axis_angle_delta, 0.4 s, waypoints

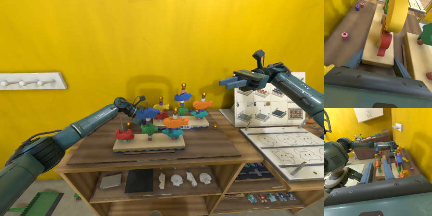R 511 -271 272, -14 98 -15, 99 15 0, 27. L 590 5 32, 1 -82 -57, -100 0 0, 80. Base. Camera 120 -5 409, 86 -4 -52, -5 -100 0

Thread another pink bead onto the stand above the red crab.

right position: 0.0 0.0 0.0
left gripper: 10.0
